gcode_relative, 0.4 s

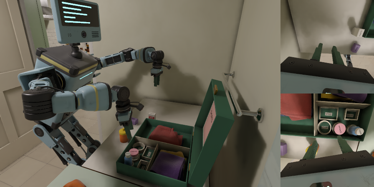R 523 -289 925, 20 3 -98, 11 -99 0, 63. L 614 193 1024, 0 0 -100, -35 -94 0, 31. Base. Camera 689 -949 1389, -16 92 -36, 99 17 0

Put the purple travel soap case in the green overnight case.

T1 G91 G1 X-14.5 Y58.7 Z2.0 A-0.5 B2.6 C14.1 S72.5
